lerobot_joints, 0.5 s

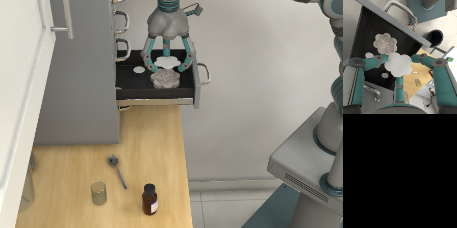R joints -43 14 5 74 0 88 -92, 476 332 258, 0 0 -100, -71 70 0, 71, tips 0 -48 179, 39 22 179, -39 22 179. Camera -288 1202 1092, 48 -57 -67, -75 -66 2
{"j1.pos": -42.9, "j2.pos": 13.6, "j3.pos": 5.1, "j4.pos": 73.7, "j5.pos": 0.2, "j6.pos": 87.6, "j7.pos": -92.5, "grip.pos": 39, "thumb_x.pos": 0.0, "thumb_y.pos": -47.6, "thumb_z.pos": 179.1, "index_x.pos": 38.6, "index_y.pos": 21.8, "index_z.pos": 178.7, "middle_x.pos": -38.5, "middle_y.pos": 22.1, "middle_z.pos": 178.8}

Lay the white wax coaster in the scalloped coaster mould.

{"j1.pos": -38.5, "j2.pos": 14.6, "j3.pos": 5.4, "j4.pos": 73.1, "j5.pos": 0.9, "j6.pos": 86.9, "j7.pos": -87.1, "grip.pos": 31, "thumb_x.pos": 0.0, "thumb_y.pos": -43.7, "thumb_z.pos": 178.2, "index_x.pos": 34.0, "index_y.pos": 19.2, "index_z.pos": 177.4, "middle_x.pos": -34.0, "middle_y.pos": 19.4, "middle_z.pos": 177.5}
